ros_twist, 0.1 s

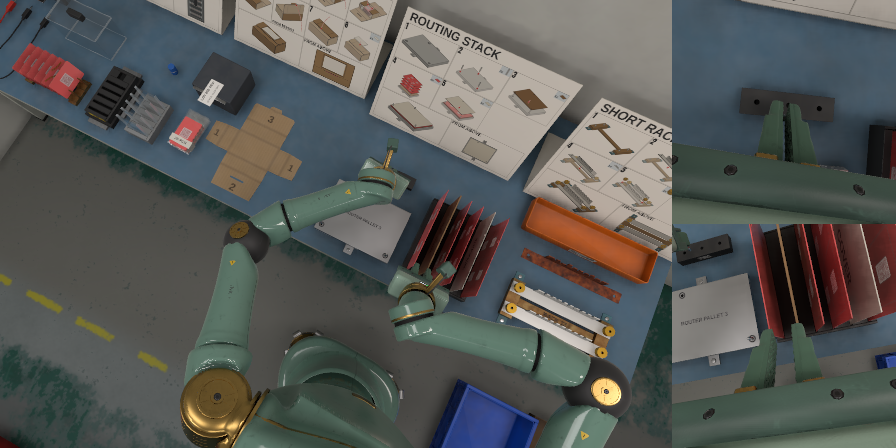R 457 26 171, 54 2 -84, 4 -100 0, 17. L 665 195 70, 53 -2 -85, -6 -100 -1, 5. Base. Camera 290 151 1101, 18 9 -98, 48 -87 0

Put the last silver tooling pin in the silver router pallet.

right_twist: {linear: {x: 0.000, y: 0.000, z: 0.000}, angular: {x: 0.00, y: 0.00, z: 0.00}}
right_gripper: {position: 0.017}
left_twist: {linear: {x: -0.154, y: 0.092, z: 0.005}, angular: {x: 0.00, y: 0.00, z: 0.00}}
left_gripper: {position: 0.000}
cmd_vel: {linear: {x: 0.000, y: 0.000}, angular: {z: 0.00}}
